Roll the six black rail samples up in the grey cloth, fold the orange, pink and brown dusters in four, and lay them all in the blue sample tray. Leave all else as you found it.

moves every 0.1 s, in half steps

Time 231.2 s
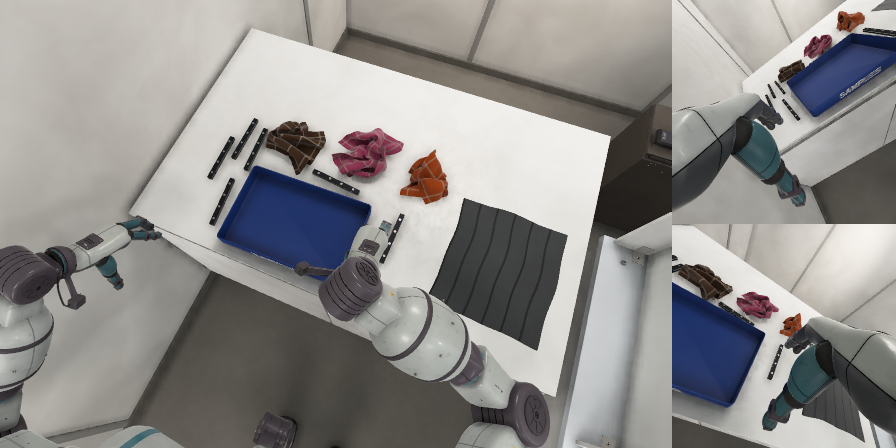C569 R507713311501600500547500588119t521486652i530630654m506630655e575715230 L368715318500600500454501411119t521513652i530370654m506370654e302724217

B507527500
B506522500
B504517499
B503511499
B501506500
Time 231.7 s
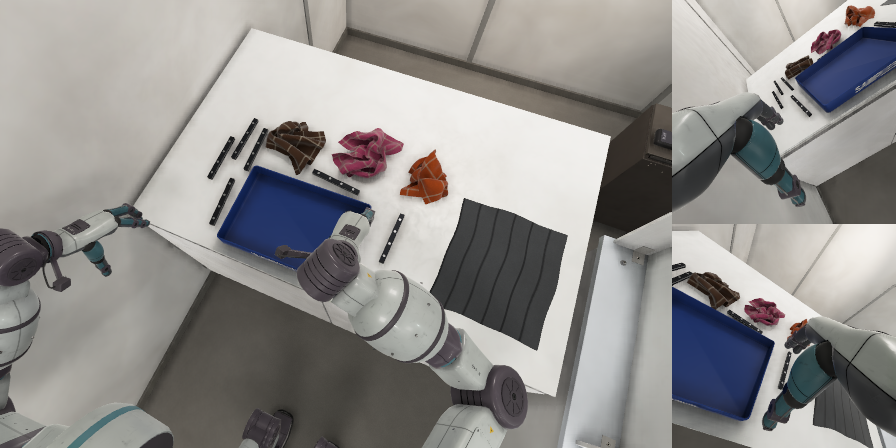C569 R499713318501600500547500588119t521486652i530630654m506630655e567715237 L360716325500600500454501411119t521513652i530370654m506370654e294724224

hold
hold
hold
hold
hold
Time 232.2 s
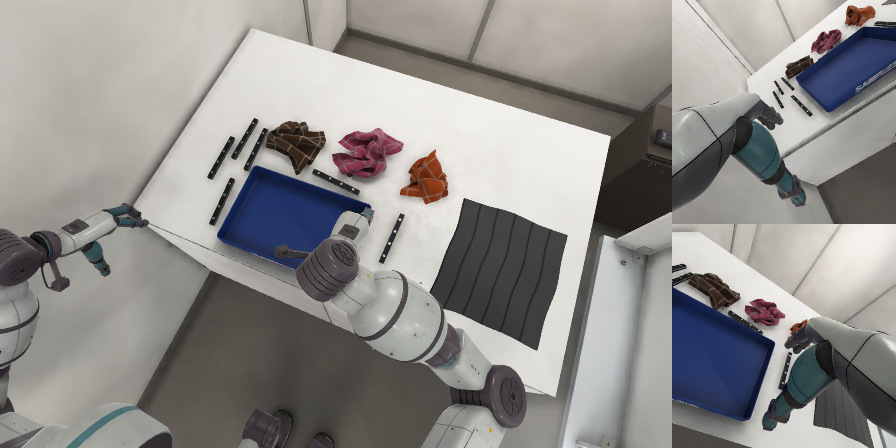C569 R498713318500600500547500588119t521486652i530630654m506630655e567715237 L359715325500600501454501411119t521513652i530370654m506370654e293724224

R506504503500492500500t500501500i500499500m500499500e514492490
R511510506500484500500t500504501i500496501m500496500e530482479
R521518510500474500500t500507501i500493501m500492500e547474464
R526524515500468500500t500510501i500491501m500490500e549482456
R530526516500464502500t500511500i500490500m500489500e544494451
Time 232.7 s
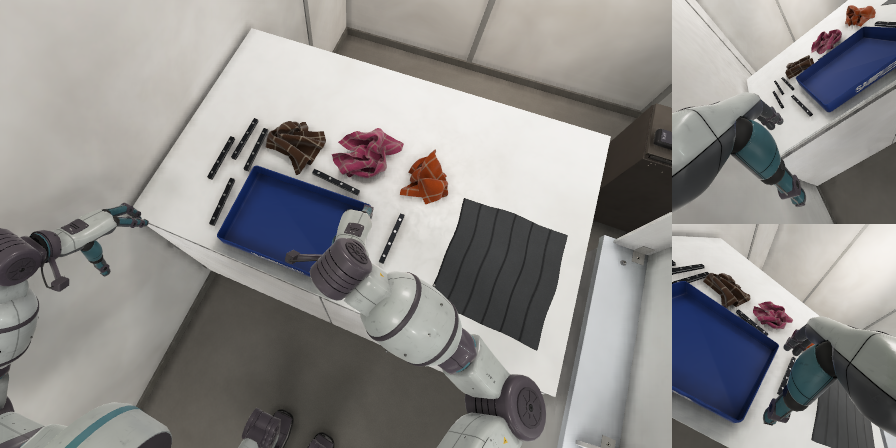C569 R502716320501600500532500595108t522494653i530622655m506623654e574711232 L359715325500600501454501411119t521513652i530370654m506370654e293724224

R527526517502462502500t500511500i500490500m500489500
R527526517502462502500t500511500i500490500m500489500
R528526515502462502500t500511500i500490500m500489500
R529526518502462502500t500511500i500489500m500489500e516518460
R529526518502462502500t500511500i500489500m500489500e510518465
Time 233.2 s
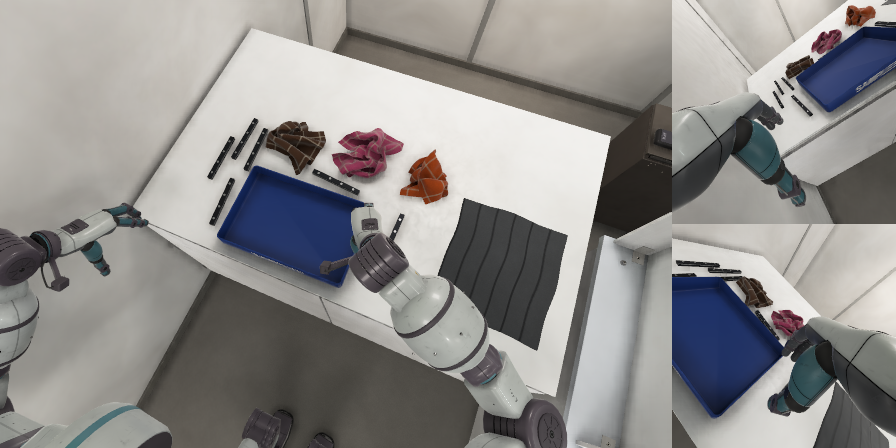C569 R508721324501600500503500600078t522509653i530607655m506607654e581713221 L359715325500600501454501411119t521513652i530370654m506370654e293724224

R527528517500462502500t500511500i500489500m500488500
R527524517502464500500t500510500i500489500m500488500
R528526515502464500500t500509500i500489500m500488500
R528528515500464500500t500509500i500494500m500495500
R529526518500462502500t500507500i500494500m500495500
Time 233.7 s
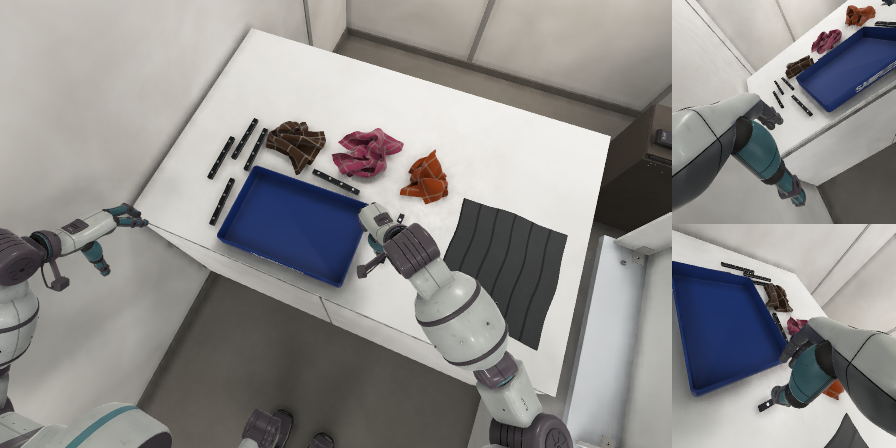C569 R515729329501600500467500594043t522525653i530589655m506589655e583714216 L359715325500600501454501411119t521513652i530370654m506370654e293724224

R527526517500462502500t500506499i500493499m500497499
R527526517502464502500t500498500i500498500m500499500
R527526517502464500500t500501500m500499500
R527526517500464500500t500507499i500496499m500497500
R527526517500464500500t500501500i500501500m500499500
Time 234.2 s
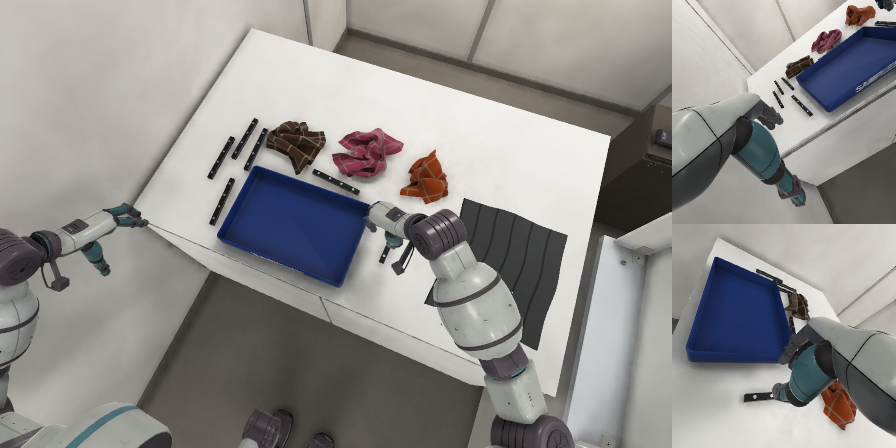C569 R522735333500600500438500578035t522530653i530585655m506586654e584713216 L359715325500600501454501411119t521513652i530370654m506370654e293724224

R527526517500464500500i500501500
R527526517500462500500t500497501
R525524517500462500500m500501500
R525524517500464500500
R522520512500470500500
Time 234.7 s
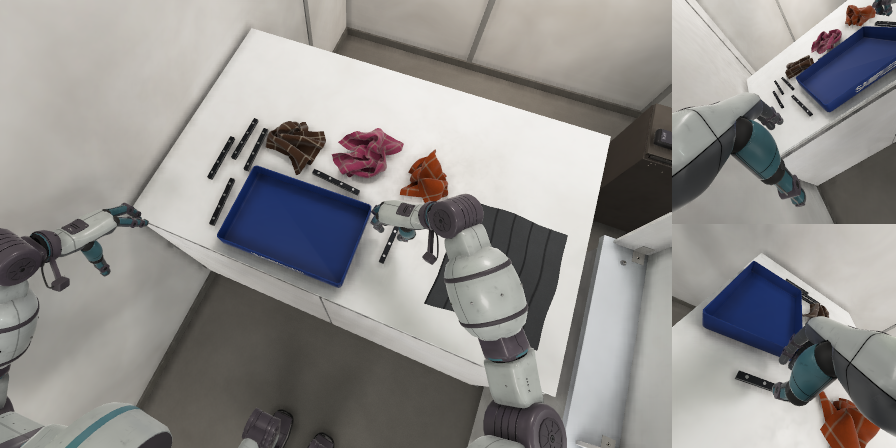C569 R529742337500600500416500554036t521530653i530586655m506586654e581713221 L359715325500600501454501411119t521513652i530370654m506370654e293723224

R515514509500478500500
R507508505
hold
hold
hold
hold
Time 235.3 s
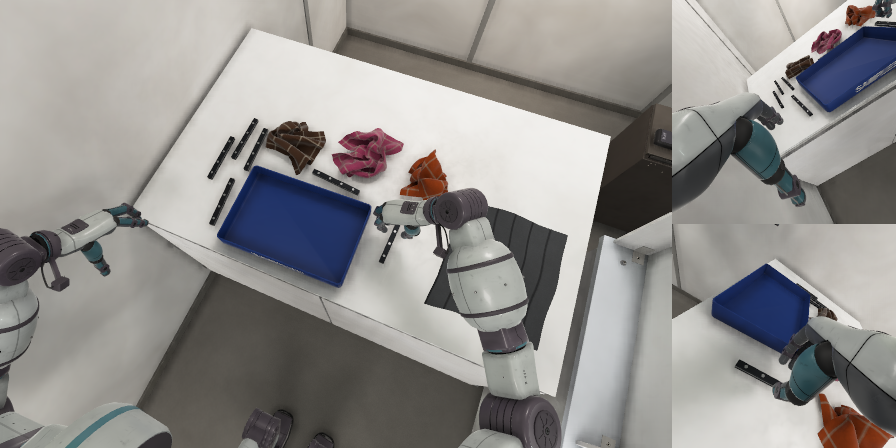C569 R531744338500600500411499545036t521530653i530586655m506586654e579713224 L359715325500600501454501411119t521513652i530370654m506370654e293723224

R500510500e502496500
R498520500
R496532497
R494542497
R496542499
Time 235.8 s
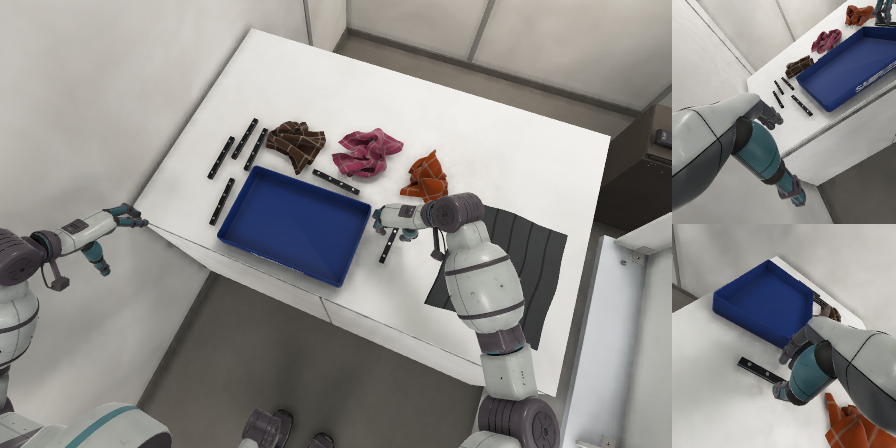C569 R530750338500600500411500545036t521530653i530586655m506586654e579715223 L359715325500600501454501411119t521513652i530370654m506370654e293723224

R496538499
R498526500
R498516500
R500508500
hold
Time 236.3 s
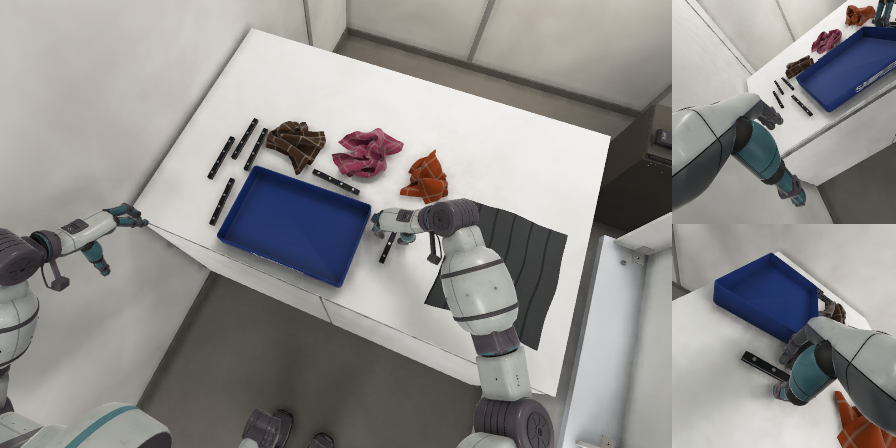C569 R530756338500600500411500545036t521530653i530586655m506586654e577717222 L359715325500600501454501411119t521513652i530370654m506370654e293723224

R500506500
R500506500498498500500
hold
R500504500500500500500t500499500
R500504500
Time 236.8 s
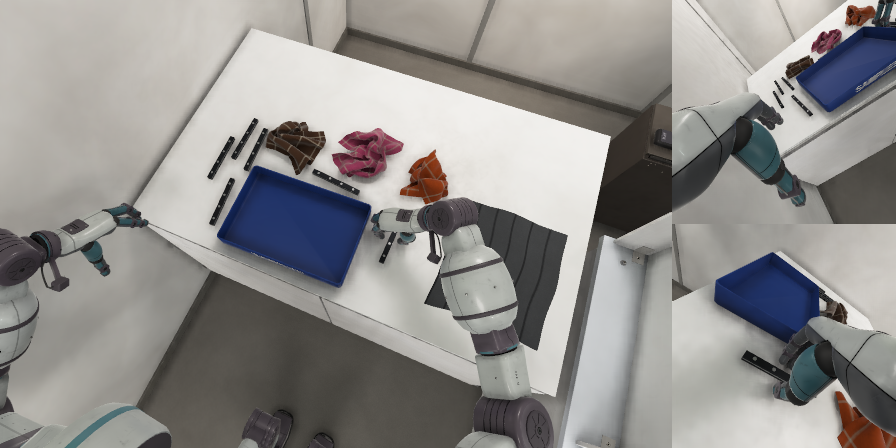C569 R530756338500600500411501545035t521530653i530586655m506586654e577717222 L359715325500600501454501411119t521513652i530370654m506370654e293723224

hold
Rt500501500i500498500m500499500
Rt500505500i500495500m500495500
hold
Ri500495500m500495500
Rt500505500i500495500m500495500
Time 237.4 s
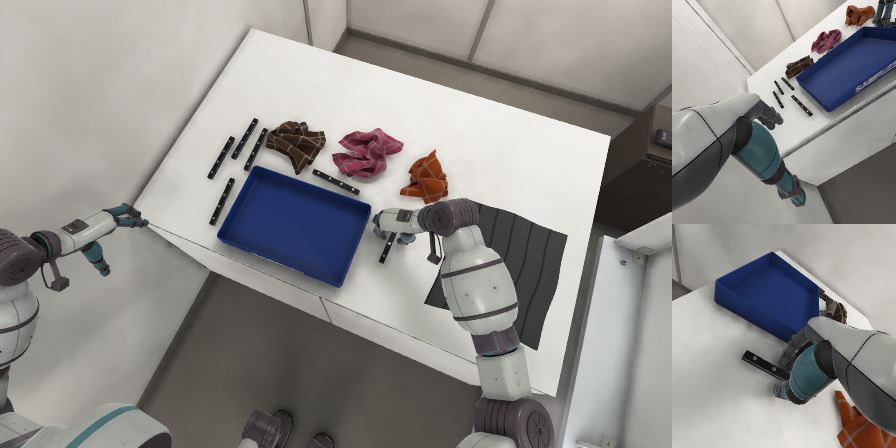C569 R530756338501600500411501545029t521532653i530581655m506581654e577717222 L359715325500600501454501411119t521513652i530370654m506370654e293723224

Rt500505500i500495500m500495500
Rt500506500i500495500m500495500
Rt500507499i500495500m500495500
Rt500507499i500495500m500495500
Rt500507499i500494500m500495500
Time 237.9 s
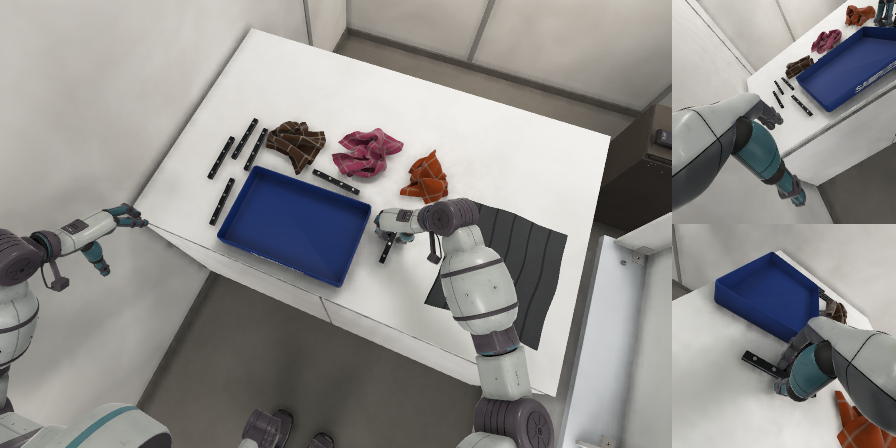C569 R530756338501600500411501545016t521537653i530574655m506574654e577717222 L359715325500600501454501411119t521513652i530370654m506370654e293723224

Rt500506500i500494500m500495500
Rt500501500i500494500m500498500
Rt501506498i500496498m500499499
Rt501515495i500492496m500496497
Rt502524492i499487494m500494497
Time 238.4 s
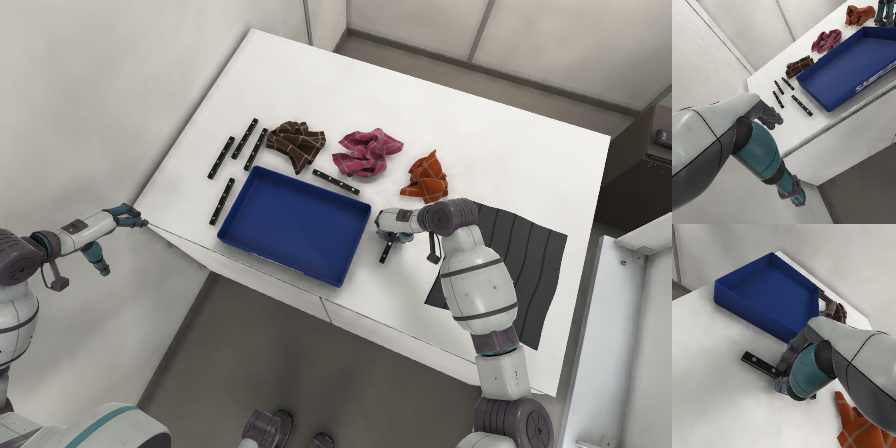C569 R530756338500600500411500545011t521539653i530570655m506571654e577717222 L359715325500600501454501411119t521513652i530370654m506370654e293723224

Rt503524492i499486494m500493497
Ri499485494
hold
Rt503523492m501493497
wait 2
R498500500
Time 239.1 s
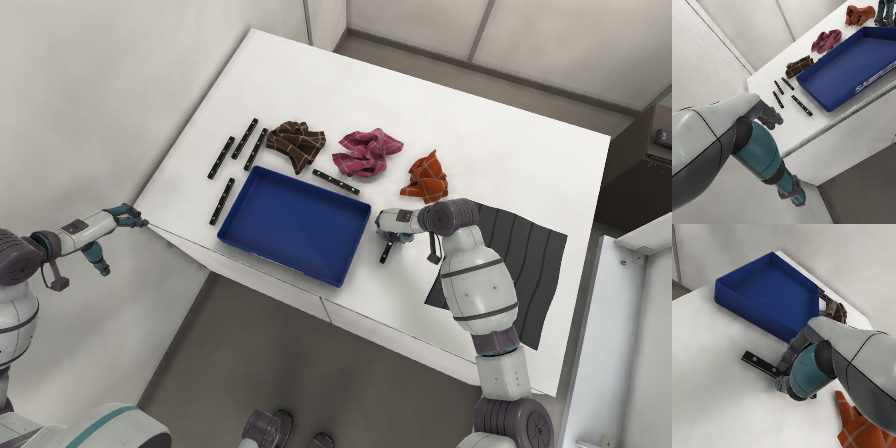C569 R530756338500600500411500545009t521541653i529570654m506571654e577717222 L359715325500600501454501411119t521513652i530370654m506370654e293723224

R498496500
R500490502
R500482502
R500476500
R500472498
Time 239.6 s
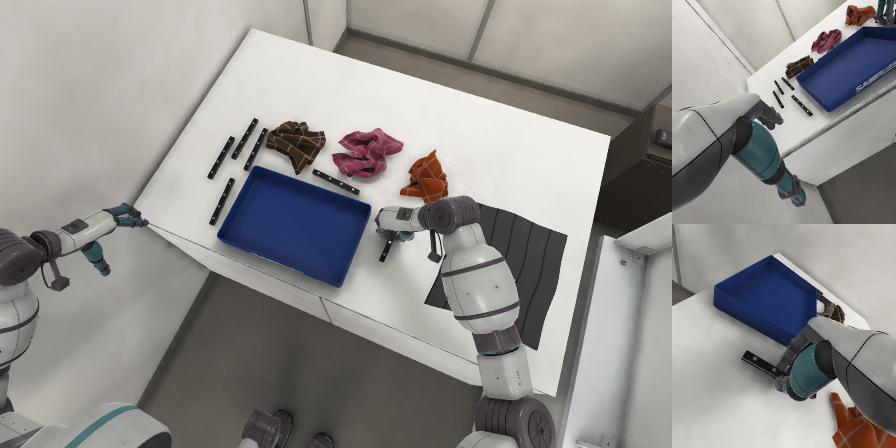C569 R530752338500600500411500545009t521541653i529570654m506571654e578716223 L359715325500600501454501411119t521513652i530370654m506370654e293723224

R505464497
R505460497
R504464499
R502474498
R502486498
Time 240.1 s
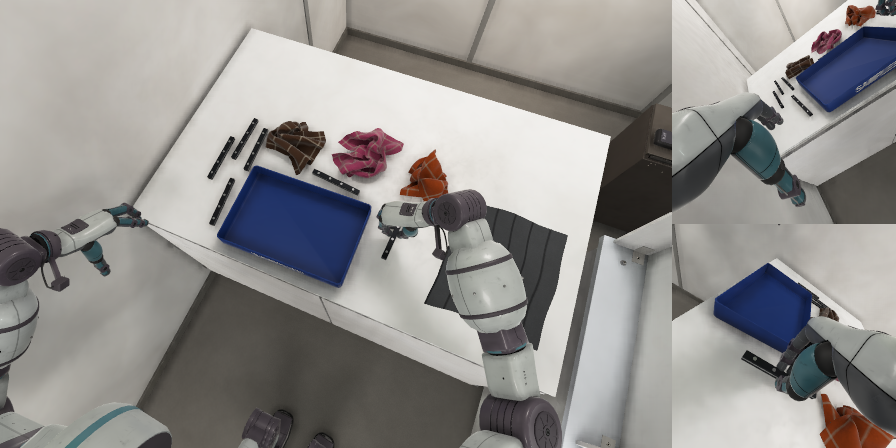C569 R531744337500600500411500545009t521541653i529570654m506571654e579713223 L359715325500600501454501411119t521513652i530370654m506370654e293723224

hold
hold
hold
R511500494500508500500e512494488
R525500488500516500500
R543500477500526500500
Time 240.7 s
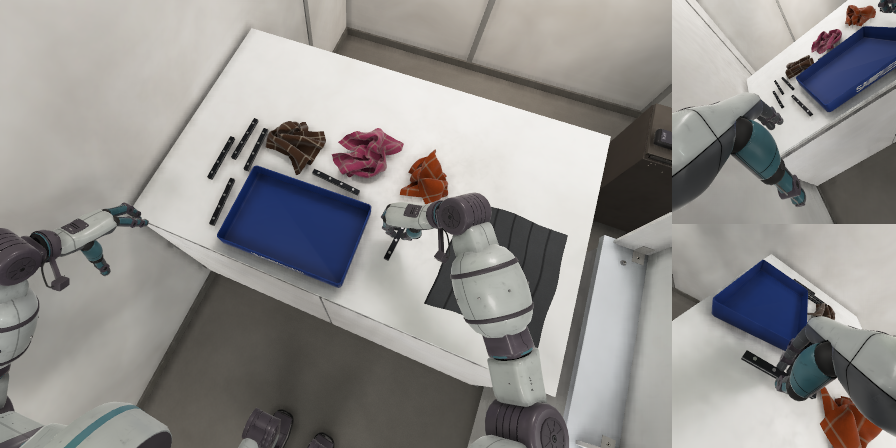C569 R534744336500600500414500552009t521541653i529570654m506571654e582712221 L359715325500600501454501411119t521513652i530370654m506370654e293724224

R550500471500534500500
R557500468500538500500
R557500468502538500500
R557502468502538500500
R557500468500538500500
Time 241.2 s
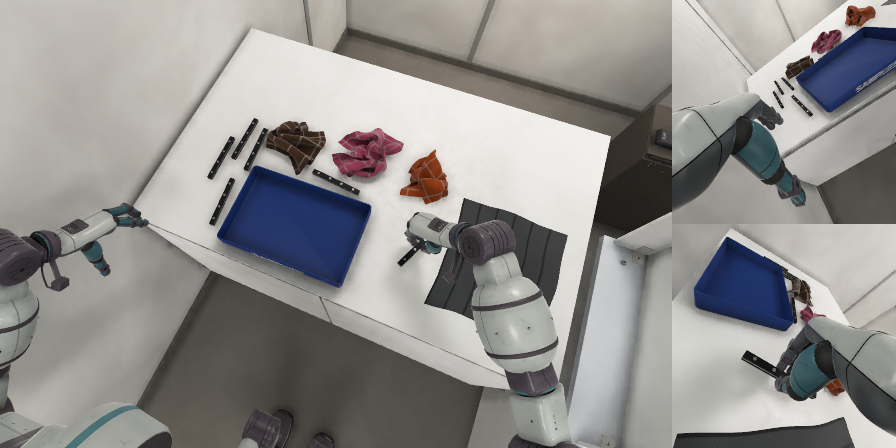C569 R548744328500600500436500577009t521541653i529570654m506571654e589713204 L359715325500600501454501411119t521513652i530370654m506370654e293724224

R557500468500538502500
R555500467500538500500e526490438
R555502467500538500500e523488439
R556498470500538500500
R556502470500540500500
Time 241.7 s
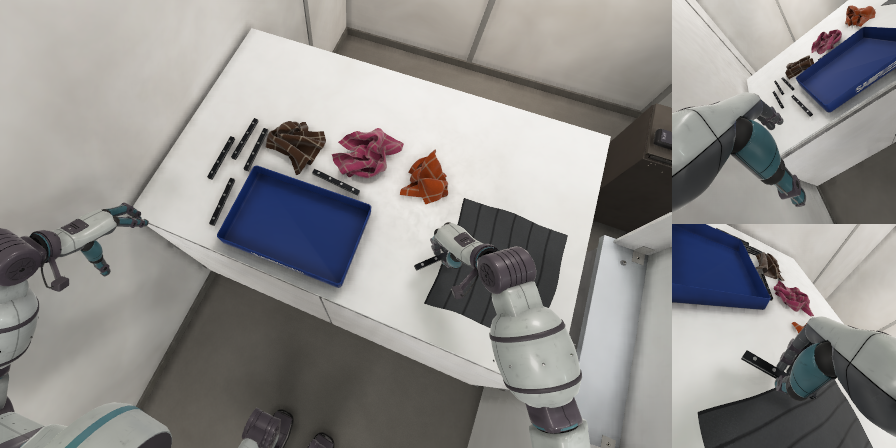C569 R563744319500600500466500594009t521541653i529570654m506571654e595711189 L359715325500600501454501411119t521513652i530370654m506370654e293723224

R557502468500540500500
R555500467500538500500
R555500467500538500500
R556500470500538498500
R557502468500538498500
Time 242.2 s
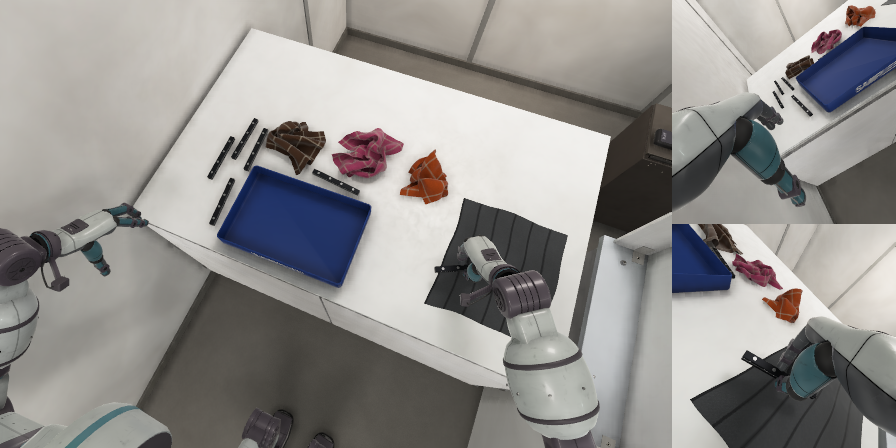C569 R577745311500600500500500600009t521541653i529570654m506571654e598710176 L359715325500600501454501411119t521513652i530370654m506370654e293724224

R557502468500538500500
R557502468498538500500
R554502469498538500500e508486467
R554502469500538498500
R552508471500536498500
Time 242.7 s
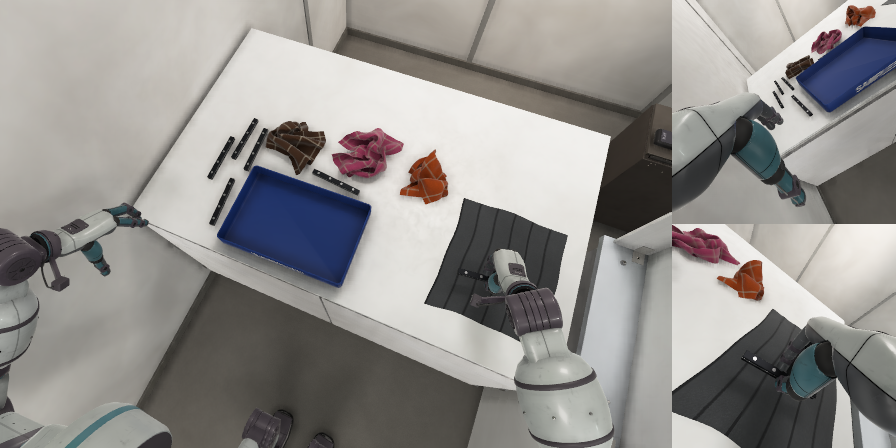C569 R591745303500600501533499594009t521541653i529570654m506571654e600707166 L359715325500600501454501411119t521513652i530370654m506370654e293724224

R544516473498530500500
R527524485498520500500
R513530494
R502528498
R500520500
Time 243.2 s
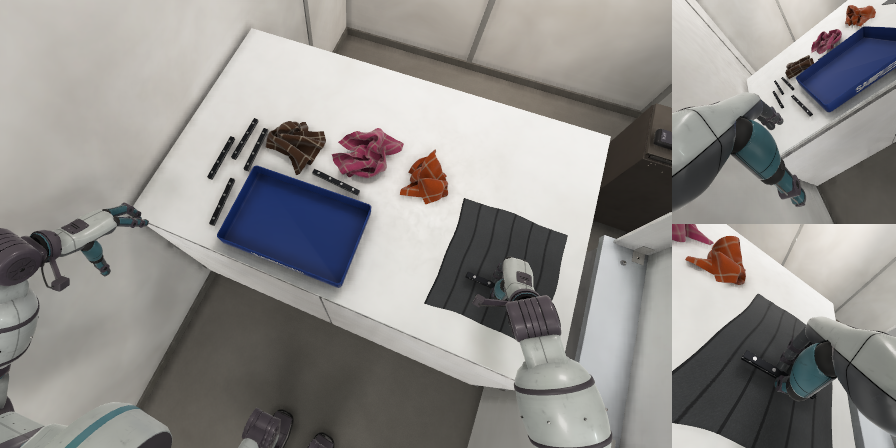C569 R596751300500600500544500590009t521541653i529570654m506571654e599708163 L359715325500600501454501411119t521513652i530370654m506370654e293723224

R500510500
hold
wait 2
R500502500t502523493
R500504500
R500506500
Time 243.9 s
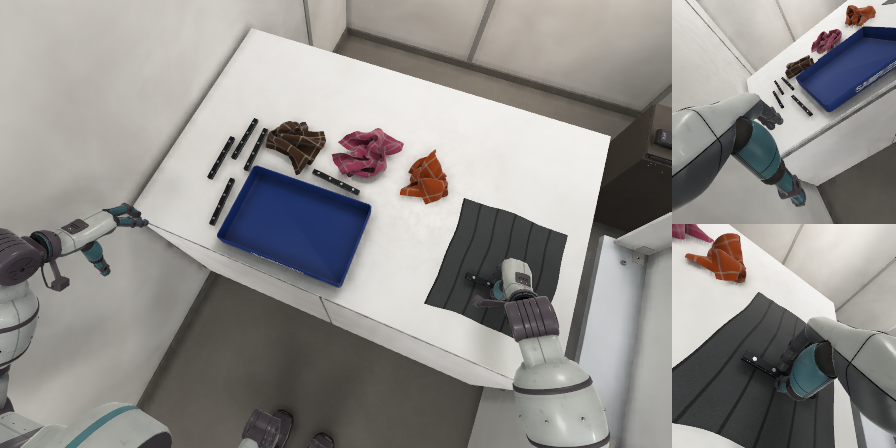C569 R596753300500600500544500590009t521541653i529570654m506571654e599709163 L359715325500600501454501411119t521513652i530370654m506370654e293723224

R500508500
R500510500
R500510500
R498508500
R498506500
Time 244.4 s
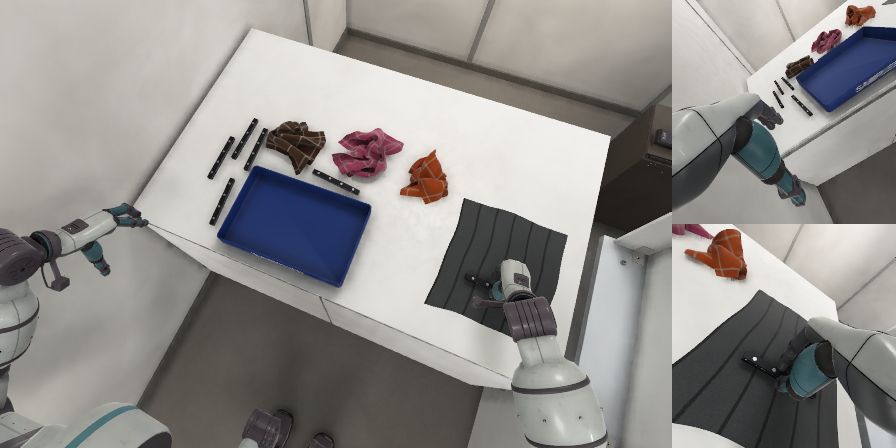C569 R596755300500600500544500590009t521541653i529570654m506571654e598710162 L359715325500600501454501411119t521513652i530370654m506370654e293723224

hold
hold
hold
Rt501512497i500492498m500496499
Rt500501500i500499500m500499500
Rt500499500i500501500m500501500
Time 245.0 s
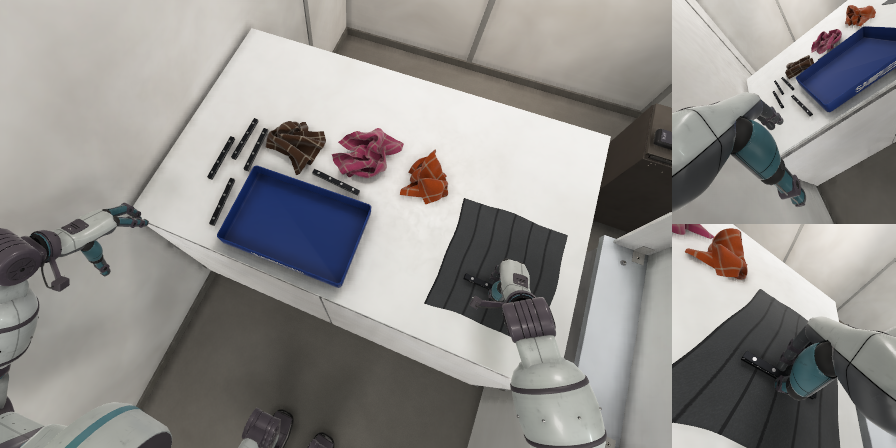C569 R596755300500600500544500590011t521539654i529571655m506571655e598710162 L359715325500600501454501411119t521513652i530370654m506370654e293723224

hold
Rt500500499i500501499m500501499
Rt500500499m500501500
Rt500496500i500505500m500506500
Rt500494500i500509500m500508500
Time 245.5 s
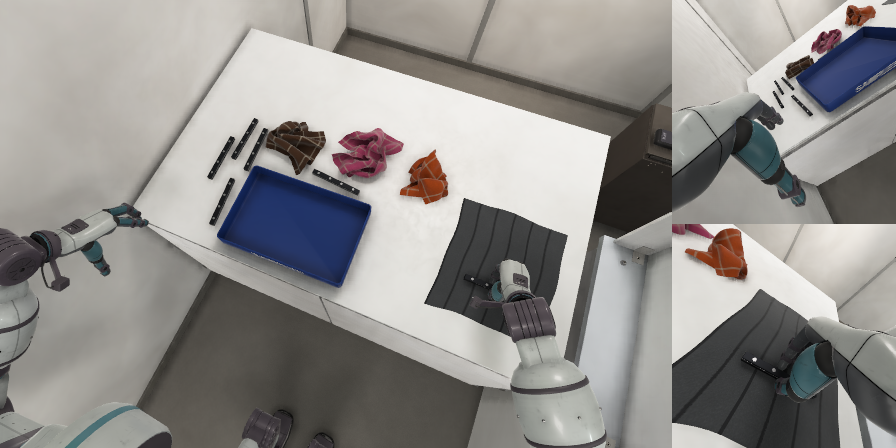C569 R596755300500600500544500590018t521537653i529575654m506575654e598710162 L359715325500600501454501411119t521513652i530370654m506370654e293723224

Rt500495500i500507500
Rt501499500m500503500
Rt501502500
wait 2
R500488500
R500474500
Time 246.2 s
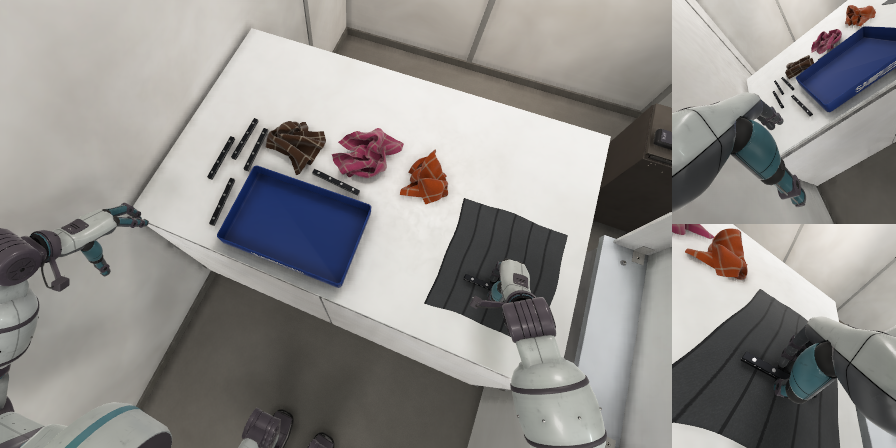C569 R596755300500600500544500590024t522535653i529580654m506580654e598710162 L359715325500600501454501411119t521513652i530370654m506370654e293723224

R500458500
R498450502
R493444507e510480512
R483446515500502500500
R457458535
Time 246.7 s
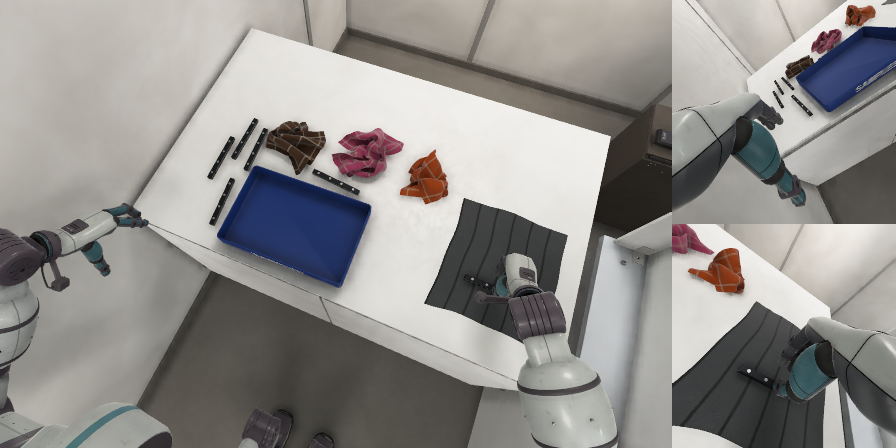C569 R595744301500600500544500590024t522536653i529580654m506580654e600706165 L359715325500600501454501411119t521513652i530370654m506370654e293724224

R431472554
R414488570
R411496573500502500500
R410498571e470524596
R410498569e466520595
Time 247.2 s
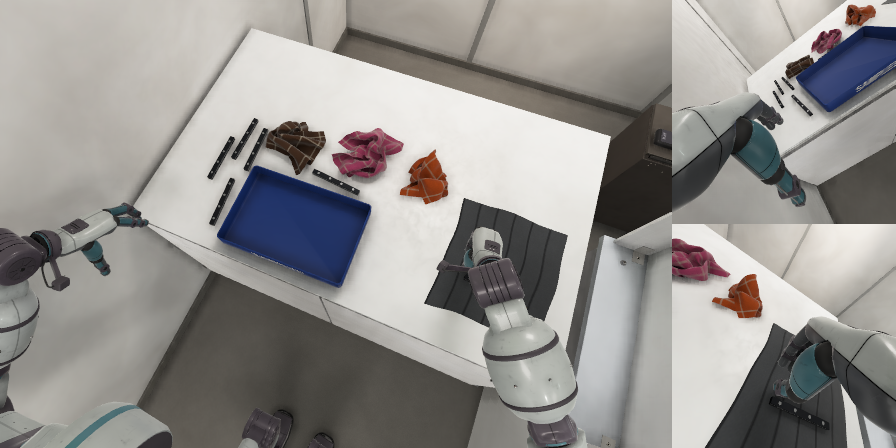C569 R575739318500600500546500589024t522536653i529580654m506580654e595713187 L359715325500600500454500411119t521513652i530370654m506370654e293723224

R410498571500502498500e461518599
R410500571e458518596
R410500571500502500500e454516593
R412498571e450512593
R410500571e448508592
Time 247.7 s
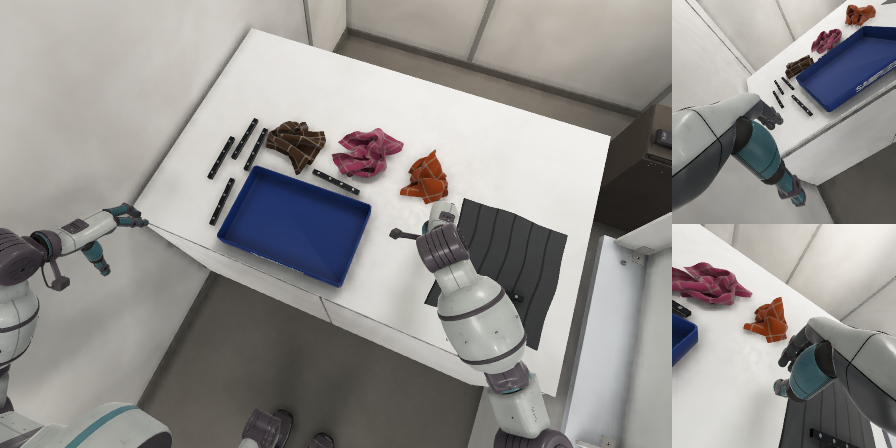C569 R552739336500600500547501588024t522536653i529580654m506580654e584717211 L359715325500600501454500411119t521513652i530370654m506370654e293723224

R412498571
R410498569500502498500
R410498571
R410500571e436496582
R412500571502502500500e435492577
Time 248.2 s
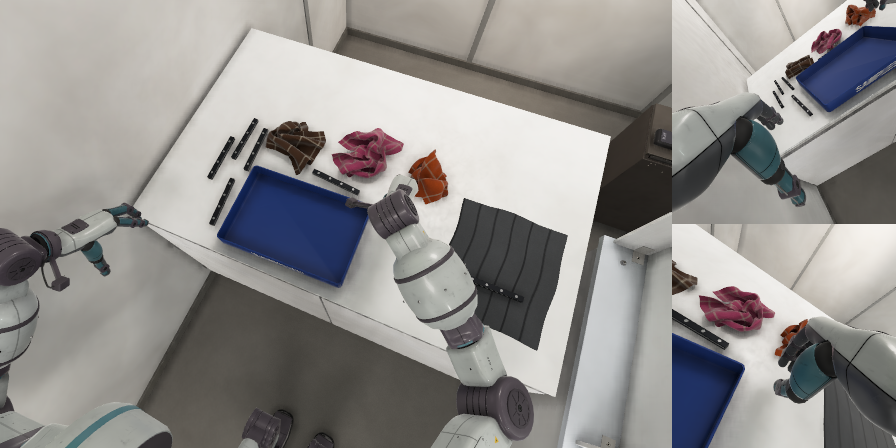C569 R529738354500600499548501588024t522536653i529580654m506580654e569718234 L359715325500600501454500411119t521513652i530370654m506370654e293723224

R412498569e433488575
R410498569502502500500
R410498571
R410498571
R412500571502502500500e419478566
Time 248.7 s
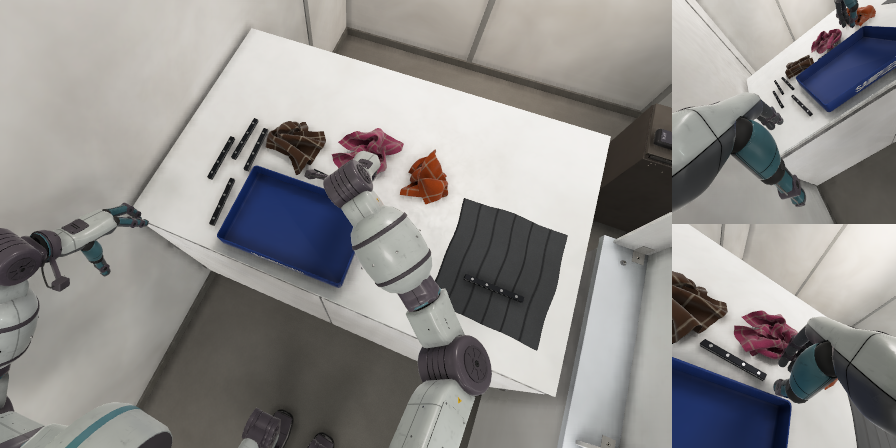C569 R507738373500600499549501587024t522536653i529580654m506580654e549714253 L359715325500600501454500411119t521513652i530370654m506370654e293723224

R414502568e422474561
R431510556
R450524540
R478528520
R495526507
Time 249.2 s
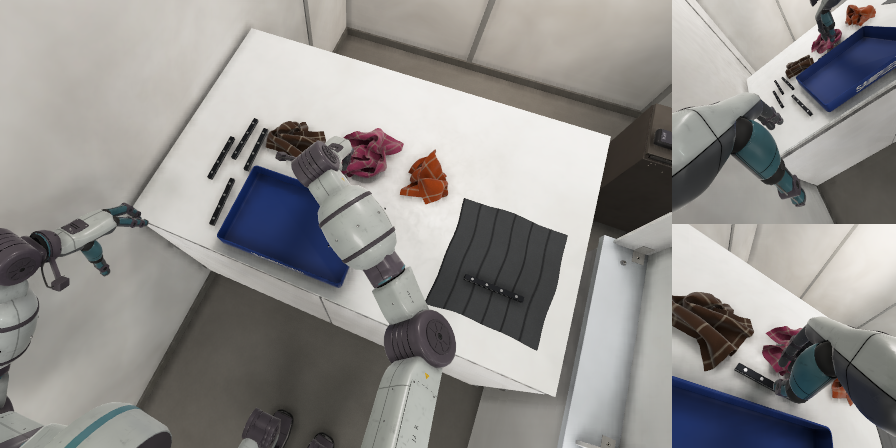C569 R491742385500600499550501587024t522536653i529580654m506580654e534711264 L359715325500600501454501411119t521513652i530370654m506370654e293723224

R504516501502502500500
hold
hold
hold
R500508500
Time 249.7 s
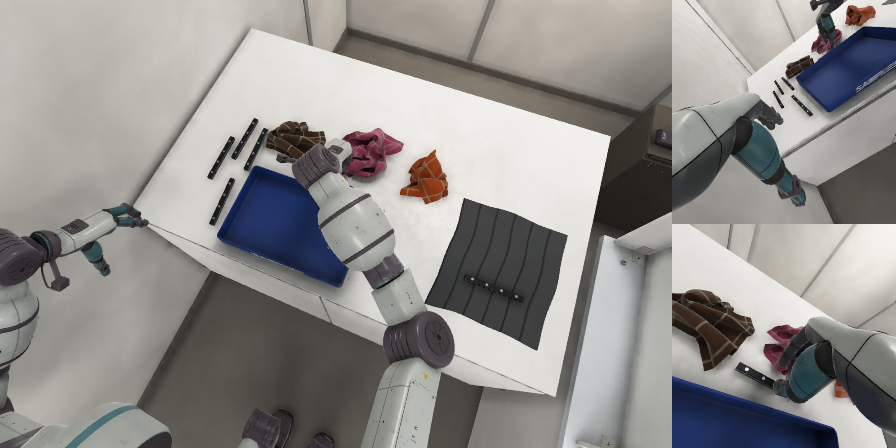C569 R492744385500600500551500586024t522536653i529580654m506580654e533712263 L359715325500600501454501411119t521513652i530370654m506370654e293724224

R500516500
R500528500
R500532500
R500536500
R498534502
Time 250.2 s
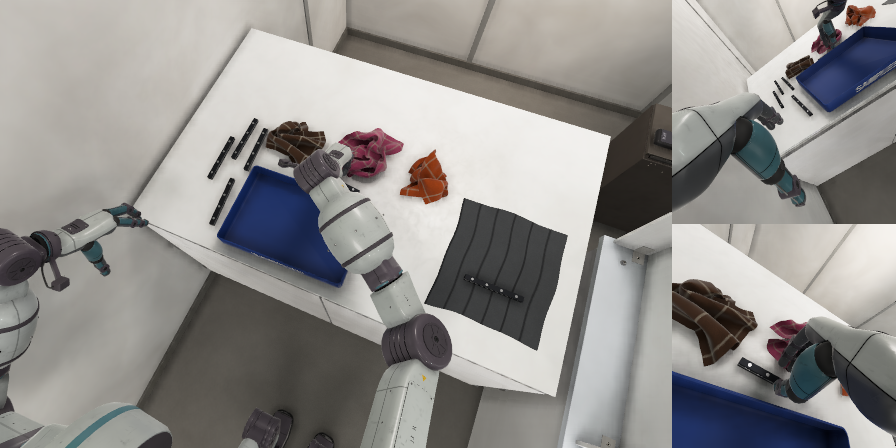C569 R492750385500600500551500586024t522536653i529580654m506580654e533715262 L359715325500600501454501411119t521513652i530370654m506370654e293724224

R498530502
R500524500
R500518500e502500498
R500514500e502498500
R500508500
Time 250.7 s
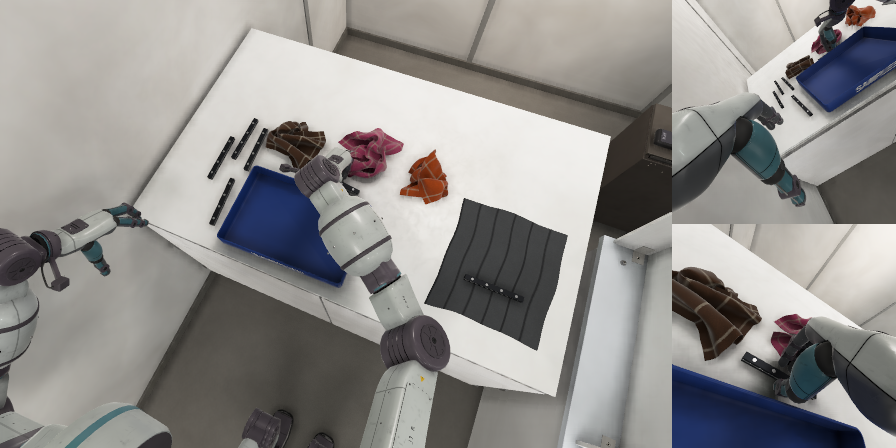C569 R491756386500600500551500586024t522536653i529580654m506580654e532717261 L359715325500600501454501411119t521513652i530370654m506370654e293723224

R500508498
hold
hold
hold
Rt500502500i500498500m500497500
Rt500504500i500496500m500495500
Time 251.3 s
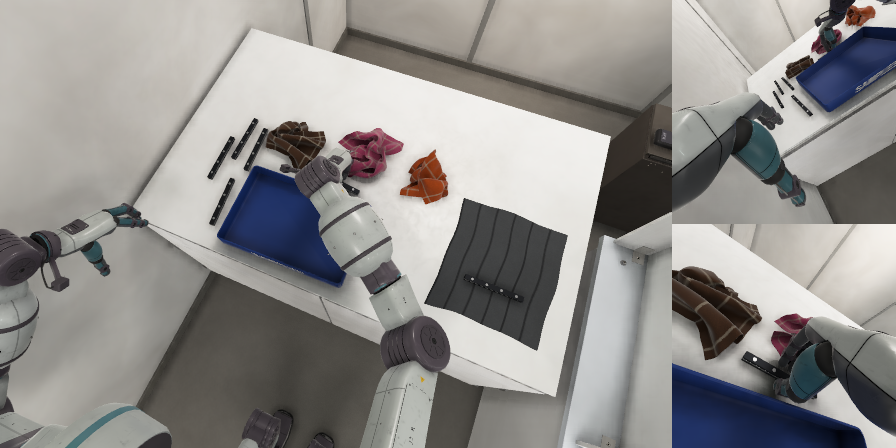C569 R491756385499600500551500586022t522537653i529580654m506579654e532717261 L359715325500600501454501411119t521513652i530370654m506370654e293723224

hold
Rt500504500i501496500m500495500
Rt500505500i501496500m500495500
Rt500505500i500496500m500495500
Rt500506500i500496500m500495500
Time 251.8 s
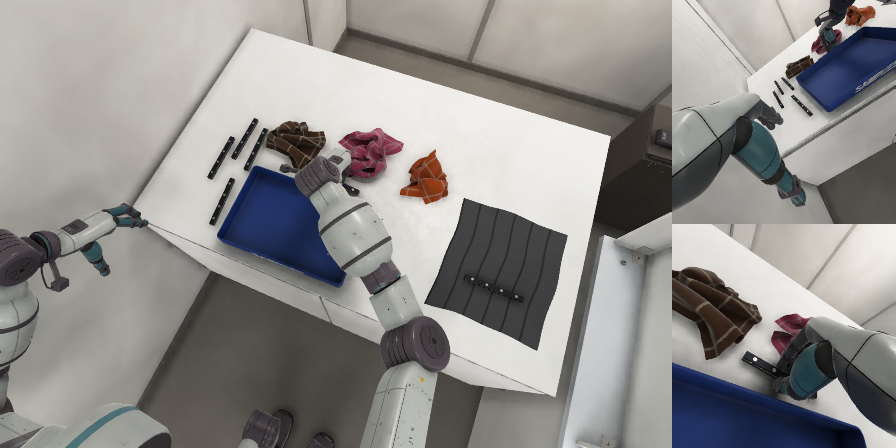C569 R491756385499600500550500586014t521539654i530573654m506572655e532717261 L359715325500600501454501411119t521513652i530370654m506370654e293723224

Rt500502499i500496500m501500500
Rt500502499i500496500m500501499
Rt500508498i500498499m500497499
Rt501517496i499493497m500494498
Rt502525492i499488495m500491497
